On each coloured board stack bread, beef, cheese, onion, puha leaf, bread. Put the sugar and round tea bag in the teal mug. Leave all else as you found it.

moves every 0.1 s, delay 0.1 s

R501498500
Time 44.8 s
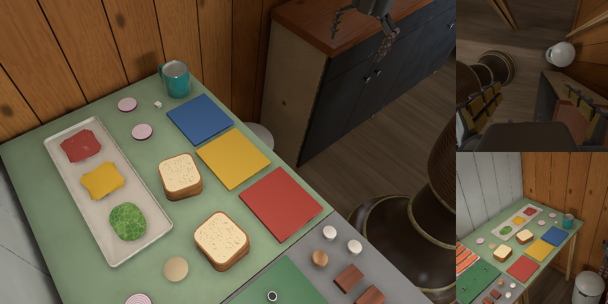C554 R594640446501600500426501568132e653495406

B500498502
B501493508
B502486516
B503478524
R500500501 B504471531
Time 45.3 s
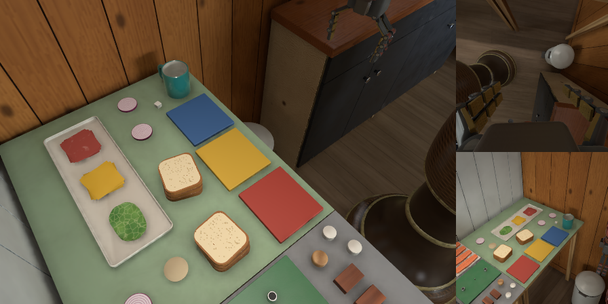C554 R588640444501600500424501565132e648495407

B505464539
B506458546
B507453552
B508448557
B509444561
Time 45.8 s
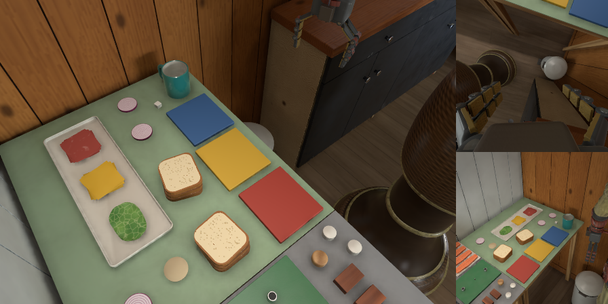C554 R560640436501600500414501551132e626495409

B509441564
B510439566
B510438568
B510438569
B510438568
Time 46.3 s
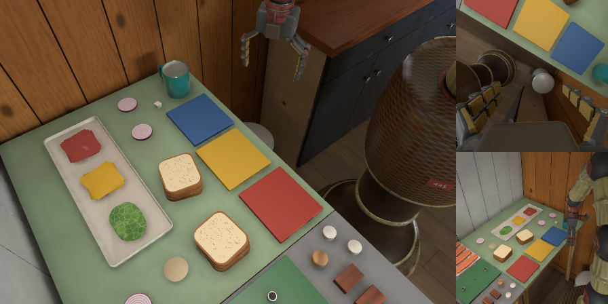C554 R521640414501600500404501528132e595495405

B510440566
B509443563
B509446559
B508450554
B507455548
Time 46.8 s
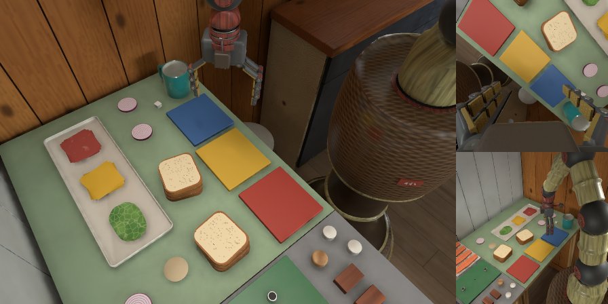C554 R496640391501600500400501509132e568495395

B505461542
B504468536
B503475528
B503482520
B502489512
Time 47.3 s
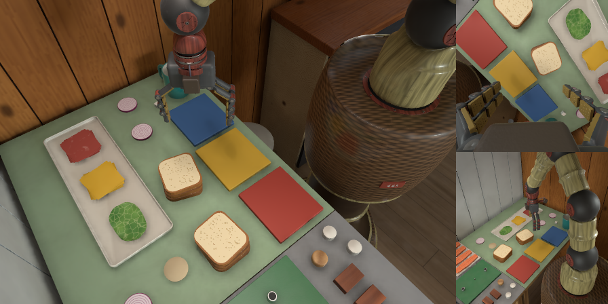C554 R483640375501600501400501497132e554494387

hold
hold
hold
hold
hold
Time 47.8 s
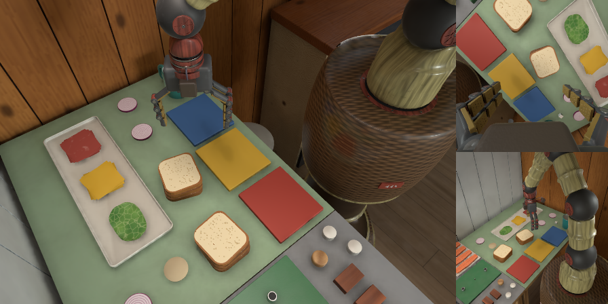C554 R483640374501600500400501496132e553495387

hold
hold
hold
R502499499500501500460
R502501495499503499460
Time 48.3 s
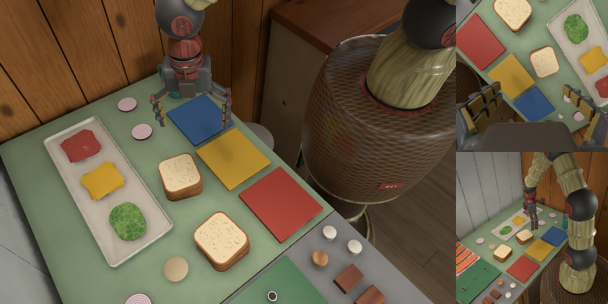C554 R483640373501600500400501497132e553495387

R502504489499506498460
R502506484499509497500
R503508478498513497500
R505510473497516496460
R506512469497517495460
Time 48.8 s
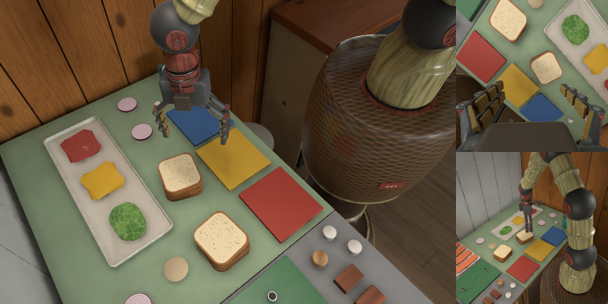C554 R484645364506600498401506515115e549498382

R506513468497518495460
R505513467497519495460
R505513467497519495460
R505512466497519495460
R506512467496518495460
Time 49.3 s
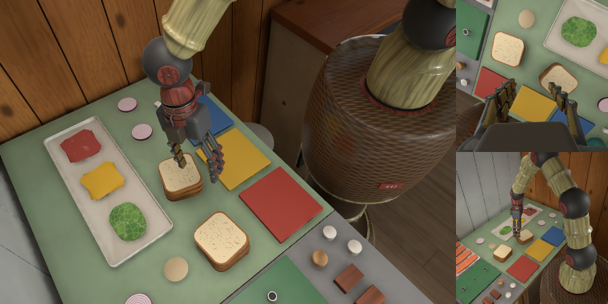C554 R486652347513599491412516546069e542504375

R505512468496518495460
R505511471497517495467
R504509475497515496500
R503506480497511497500
R503504488498508498500
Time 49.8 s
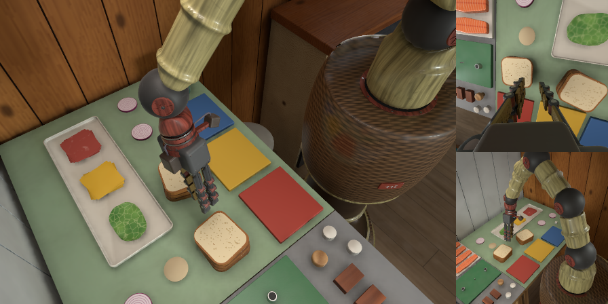C554 R488658332517597483430524567027e538510369

R502502493499505499500
R501500497
hold
hold
R501498501
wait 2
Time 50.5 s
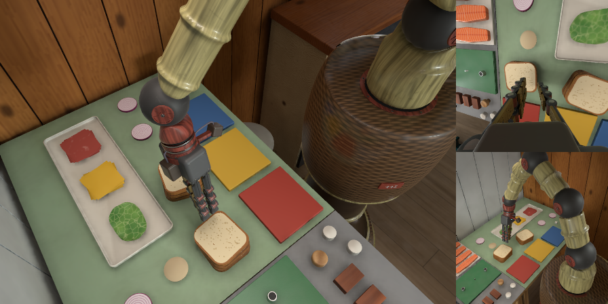C554 R488659330518597482433526569027e538510368

hold
hold
R502497502
hold
R501497502
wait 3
R502502500
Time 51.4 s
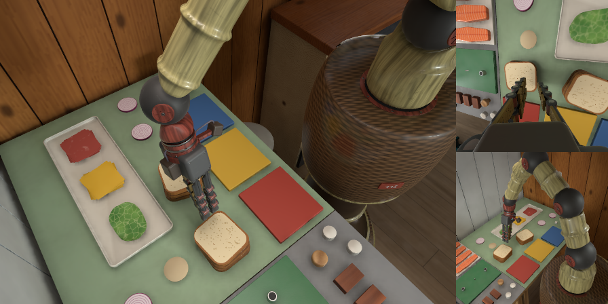C554 R489658330518597482433526569027e538510368

R502508499
R502518497
R502525496
R502528498
R502525500500500500480
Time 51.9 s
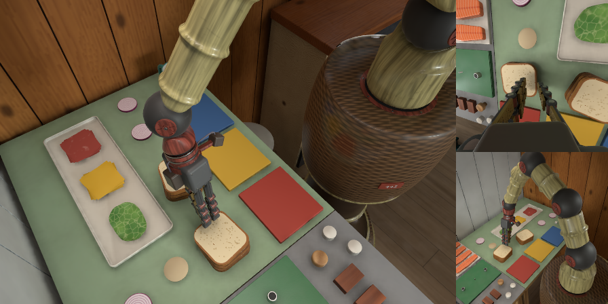C554 R489668329518597482433526569027e534516365

R502518501
R501511501
hold
R501500501
hold
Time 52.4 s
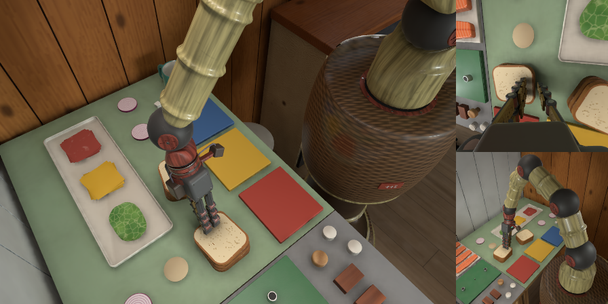C554 R489674329518597482433526569020e531520364

hold
hold
hold
hold
hold
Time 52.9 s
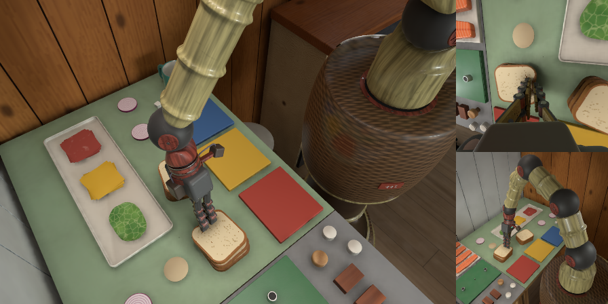C554 R489674329518597482433526569004e531520364

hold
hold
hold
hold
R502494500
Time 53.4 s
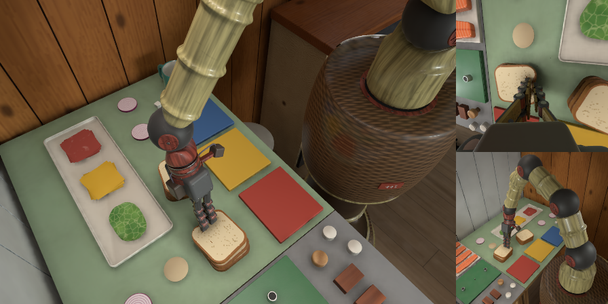C554 R489674329518597482433526569004e531520364

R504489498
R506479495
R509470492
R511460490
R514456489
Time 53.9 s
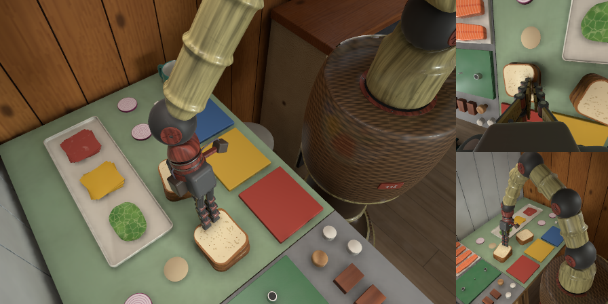C554 R492663325518597482433525569003e538513365

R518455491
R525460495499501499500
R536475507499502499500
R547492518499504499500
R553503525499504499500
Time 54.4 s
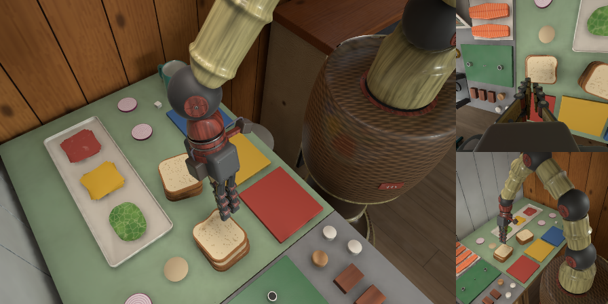C554 R507649326517597480435526571004e553499369

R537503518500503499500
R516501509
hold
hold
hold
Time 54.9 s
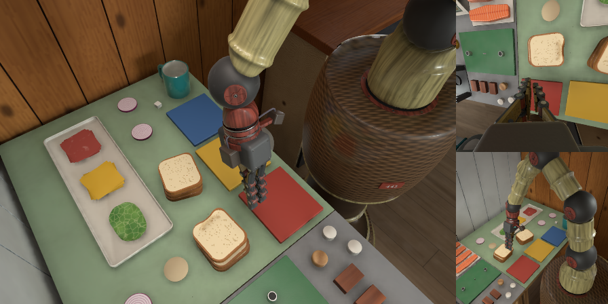C554 R516650330517596480437527573004e557497371

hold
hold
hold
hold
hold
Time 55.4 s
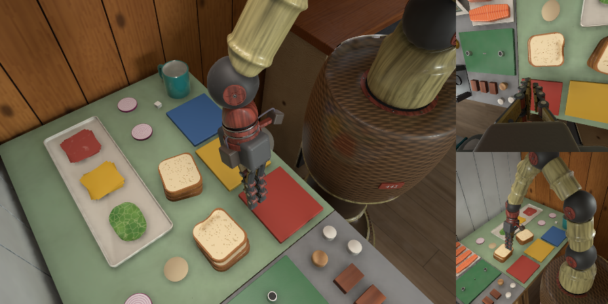C554 R516650330518596480437527573004e557497371

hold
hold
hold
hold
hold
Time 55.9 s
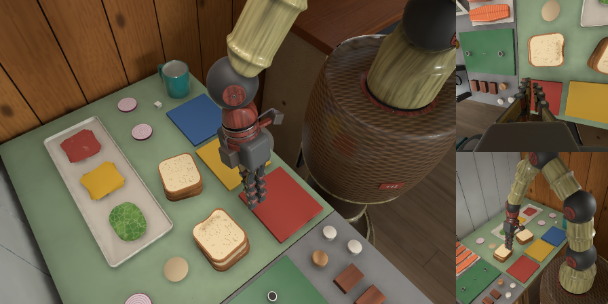C554 R516650330518596480437527573004e557497371

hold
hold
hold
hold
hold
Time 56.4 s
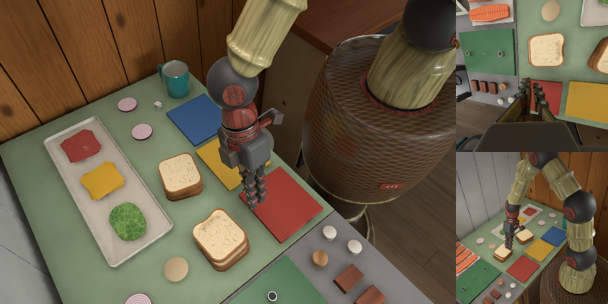C554 R516650330518596480437527573004e557497371

R500499500500499500523
R499499500500497500500
R497500498500493500500
R495500497500490500500
R493501496500486500500
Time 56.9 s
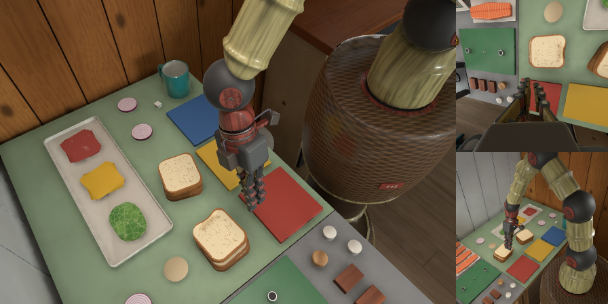C554 R515650329519596482431527567014e555498370

R491502495500484501500
R490502494500481501500
R490502494500480500500
R490502494500480500500
R489503493499481500500
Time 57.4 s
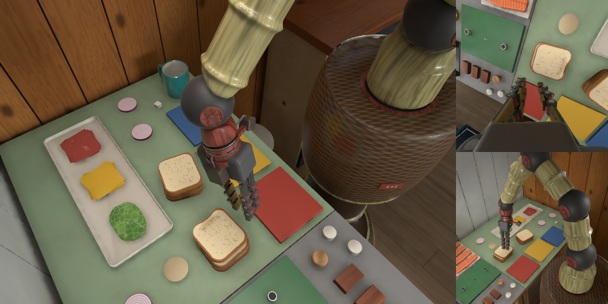C554 R509652326524596489413527542027e550503365

R489502493499480501500
R489502494500480501500
R490502494500480501500
R490503494500480501500
R489502493500480501500
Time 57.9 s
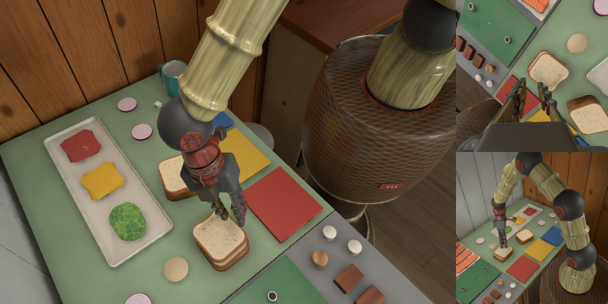C554 R504654322526596497404526509027e545508360

R489502493500481500500
R489502494500481500500
R489502494500480501500
R489502494500480501500
R490502493500480501500
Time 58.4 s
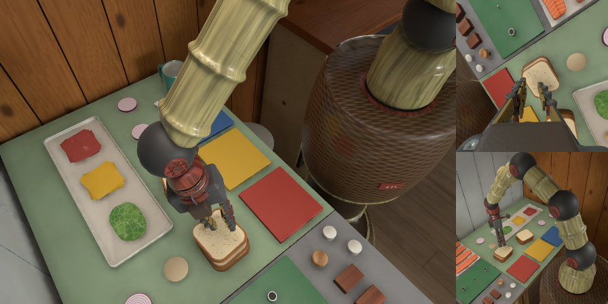C554 R497656318525597507407526476027e541514354

R489502494500480500500
R489502493500480500500
R489502494500481500500
R491502494499482501500
R492501495499485501500
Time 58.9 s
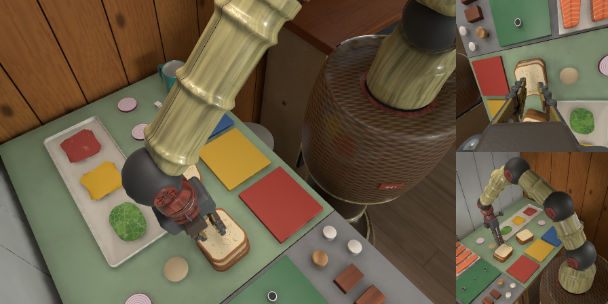C554 R491658315522596515420526446027e539519349

R494500497500488501500
R496500498500492501500
R498499499500495500500
hold
R500498501
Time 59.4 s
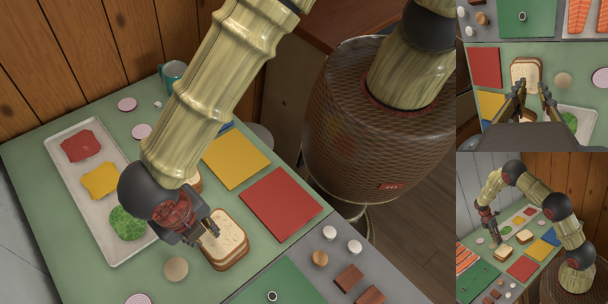C554 R489659313520596517428526435027e538521347

hold
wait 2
R501502501
R500508501
R500518501
R499525500
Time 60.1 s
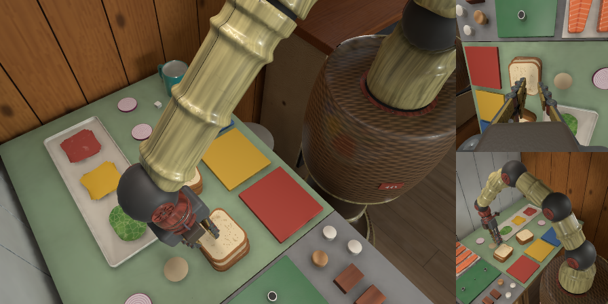C554 R489663313520597517428526436027e537523346

R500527501
R500524501499500501480
R501517501
R501510501
R501504501
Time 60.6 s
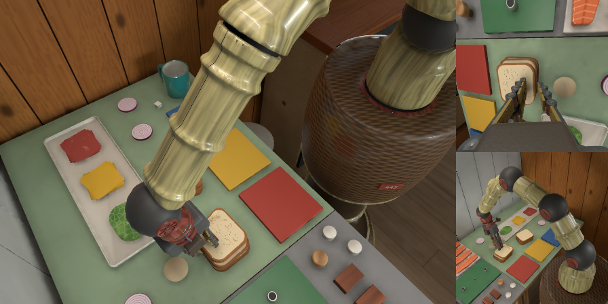C554 R488674313519597517428526435026e533530344

hold
hold
hold
R501498501500500500497
R501498501
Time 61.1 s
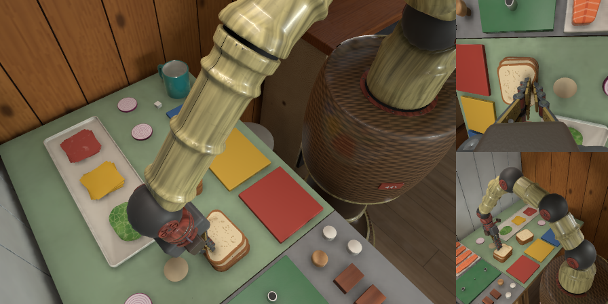C554 R488674313519597517428526435003e533530343

hold
hold
hold
hold
hold
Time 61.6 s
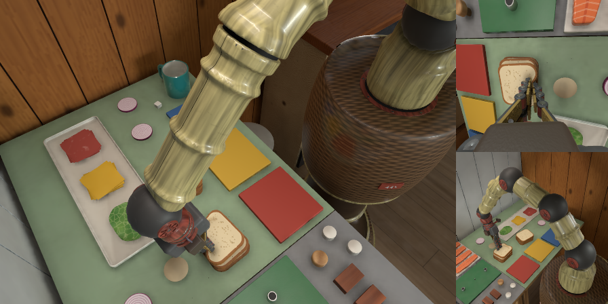C554 R488674313519597517428526436001e533530343

hold
hold
R502495502
R503489503
R506480506
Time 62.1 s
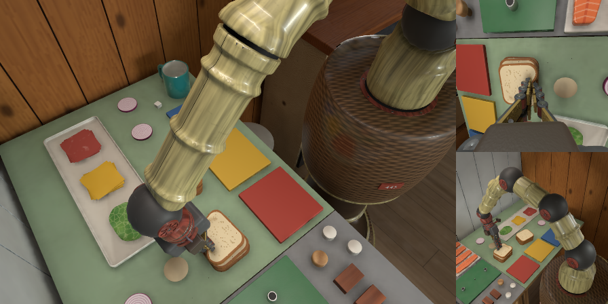C554 R489673314519597517428526436001e534529344

R509471508
R513462511
R514456513
R516456514
R518460515500502500500
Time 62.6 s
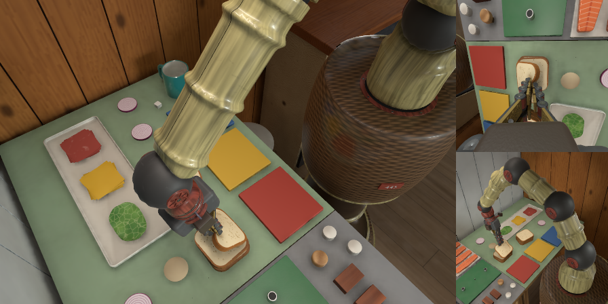C554 R495655319519597516428525435001e543514351

R518473513501508499500
R516486511501515499500
R516497509501519499500
R516500509500520499500
R519501510500520499500
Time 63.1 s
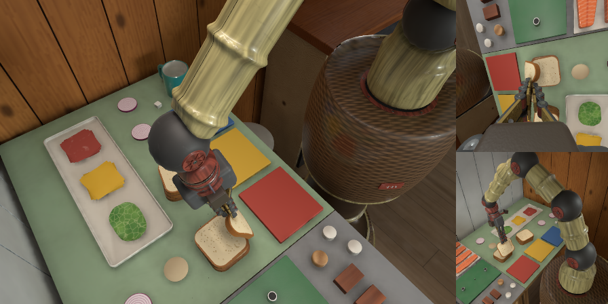C554 R503649324523597512415526455001e548507357

R519501511500520499500
R519501511500520499500
R518502510499520499500
R519502510499520500500
R519502510500520500500
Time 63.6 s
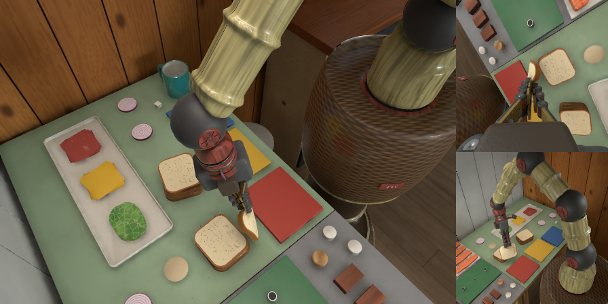C554 R512651329526597503404526487001e551503362

R519501510500520499500
R519501510500520499500
R518501510500520500500
R518501511500520500500
R518502511500520499500
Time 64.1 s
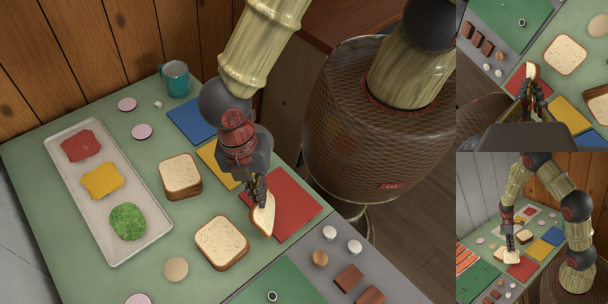C554 R521652333526596494406526521001e556500368

R518502511500520499500
R518502510500520499500
R519501510499520500500
R519502510500520500500
R518501510500520500500
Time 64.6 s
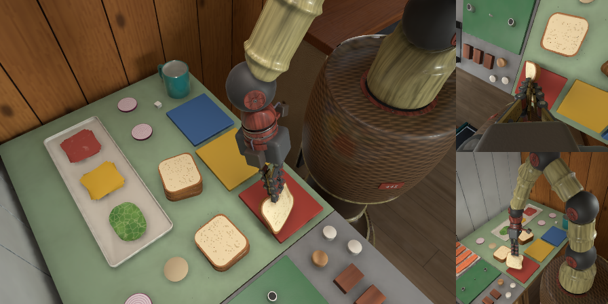C554 R530654338522596485419527553001e561497373

R518501510500519499500
R517501510500518499500
R514501508500515500500
R511501507500512500500
R508500505500508500500
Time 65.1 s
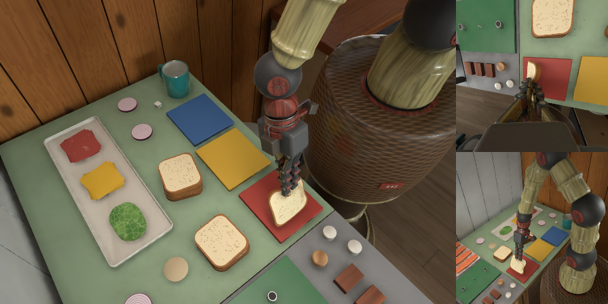C554 R537655342518596479438527574001e566495377

R505499503500505500500
hold
hold
R501498501499500500500
hold
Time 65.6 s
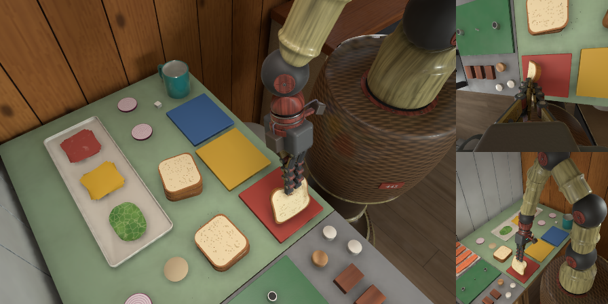C554 R538656342517596478442527576001e567494377

hold
hold
hold
hold
hold
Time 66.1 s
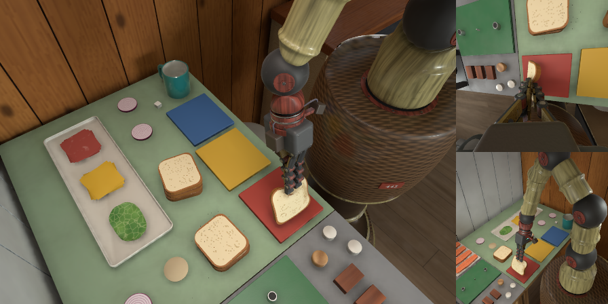C554 R538656343517596478442528576001e567494377

R501499501
R502502501
R503506502
R500511507
R495515513
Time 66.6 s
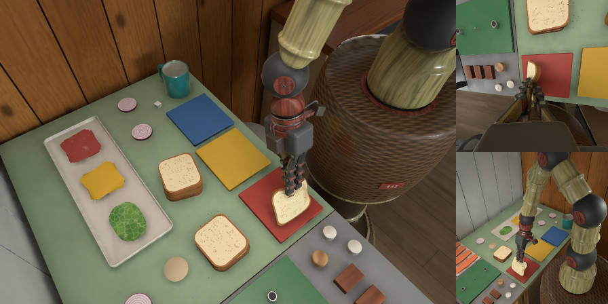C554 R539658343517596478442528576001e565496377

R490518518
R487519520
R487521519
R489523517
R493525513e476520499
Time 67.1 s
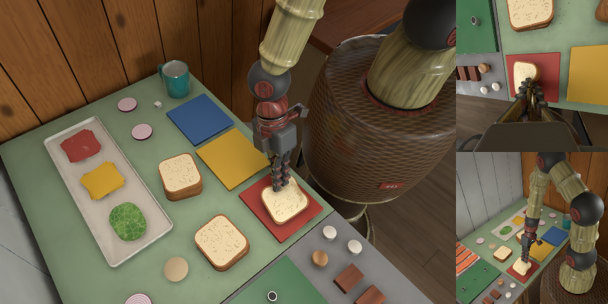C554 R532669352517596477442528576001e554505379

R495524510501500501520
R497518506
R499511504
R500504502
hold
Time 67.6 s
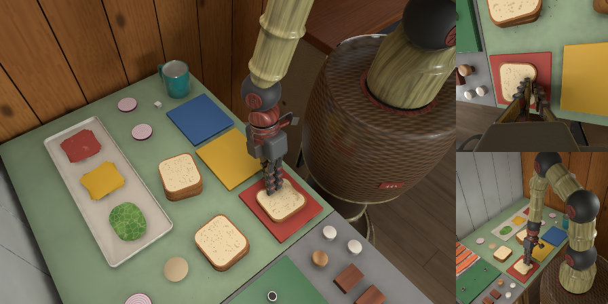C554 R530678355516596478441527576018e548511379

hold
R502500500
hold
hold
R501496502
R499492504
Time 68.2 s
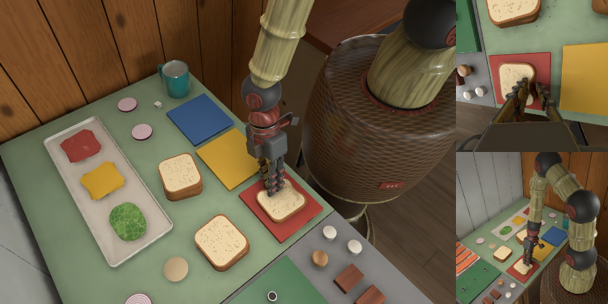C554 R530678355516596478441527576025e548511379

R497483507
R494476509
R490473511500501500500
R485475512500503499500
R473484513502507499500
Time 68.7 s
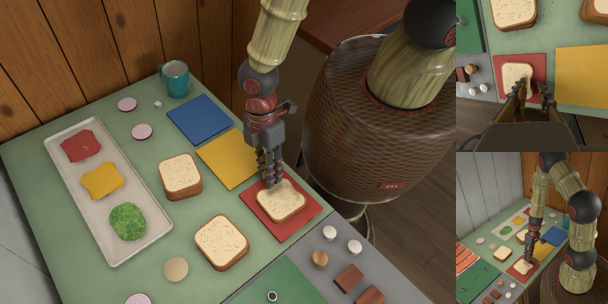C554 R527668358516596478442527577026e552503383

R462492514503511500500
R452499515503515500500
R448499516503517500500
R447499518504517500500
R447499518504517500500
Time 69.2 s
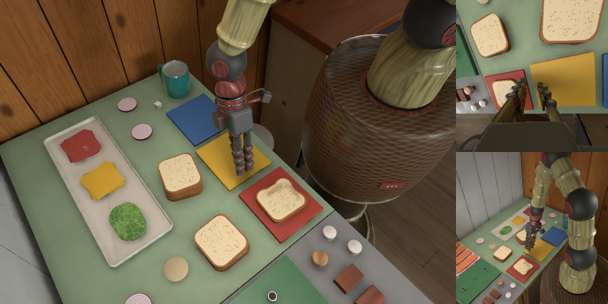C554 R505666365512597479462524589026e542506387

R447499517504517500500
R447499517504517501500
R447499517504517501500
R447499517504517501500
R447499517504517501500
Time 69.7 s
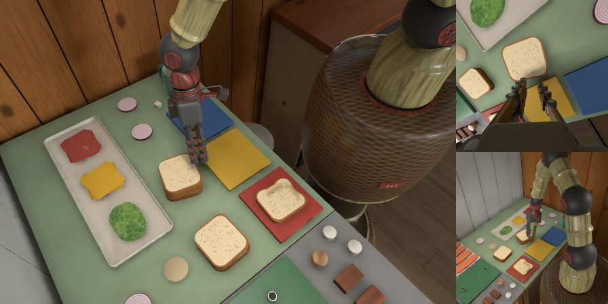C554 R478666374507598483490518598026e531513391

R447499517504517501500
R447499517504517501500
R448499517504517500500
R447499517503517501500
R447499517503517501500
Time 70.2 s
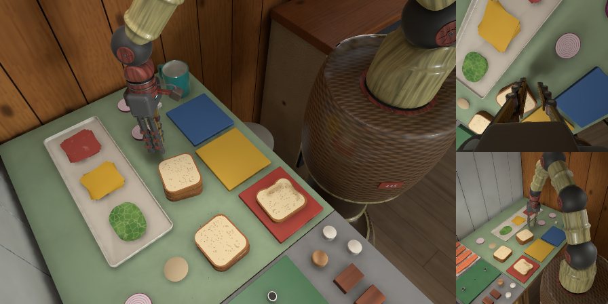C554 R447667383503599489522510597026e519523393

R447499517504517501500
R448499517504516501500
R447500516504516501500
R448499516504517501500
R450499516504517501500
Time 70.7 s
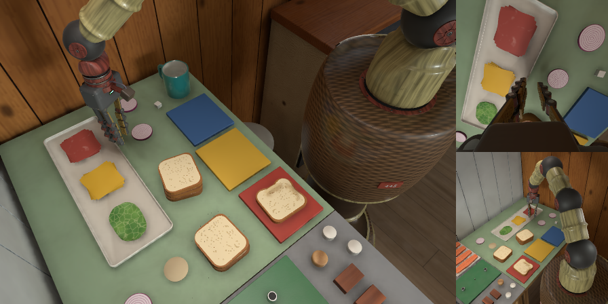C554 R422667390501600494547505588026e507540395

R453499515503515501500
R461499513502512501500
R470499510502510501500
R481498506502507501500
R490498503501504501500
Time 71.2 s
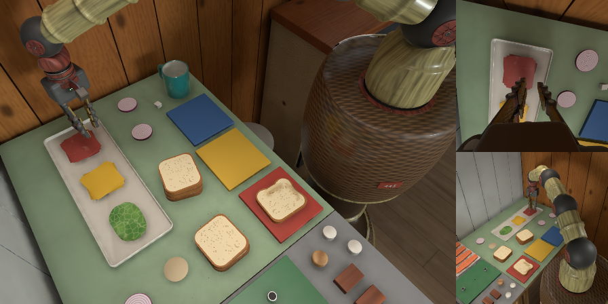C554 R402668396501600499566500575026e499559397

R496498501
R499498501
hold
hold
hold
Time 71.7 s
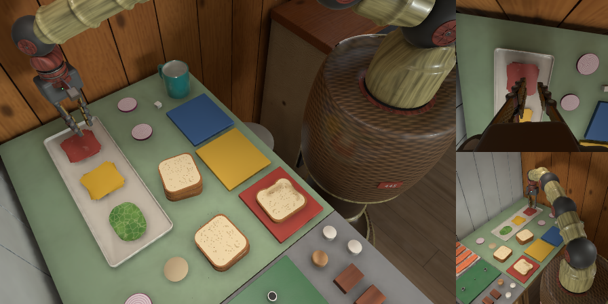C554 R399668397500600499567500574026e498561397

hold
hold
R502498499
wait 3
R502502500
R501506499
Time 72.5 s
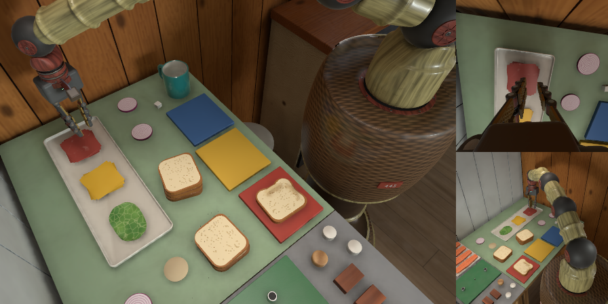C554 R399668397500600499567500574026e498561397

R501514498500499500500
R500519497500498500500
R501521497
R501519498
R502513499500499501500
